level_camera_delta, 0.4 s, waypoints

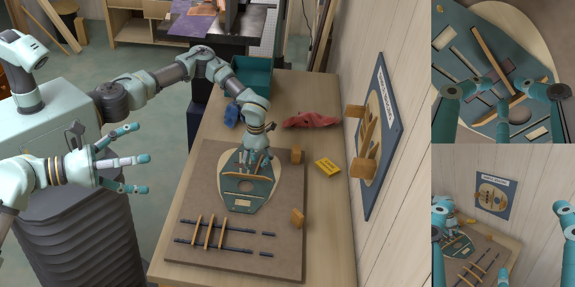R -161 572 622, 95 7 30, 26 33 -91, 142, tips 0 -82 147, 71 41 147, -71 41 147. L 142 970 1033, 6 100 -1, 95 -6 -31, 35, tips 0 26 147, 21 -13 147, -22 -13 147. Base. Camera 1033, 0 65 76, 100 0 0

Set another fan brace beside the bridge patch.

R500500499500500500500 L437484355500492504501t500500500i501500500m500500500 B500500500
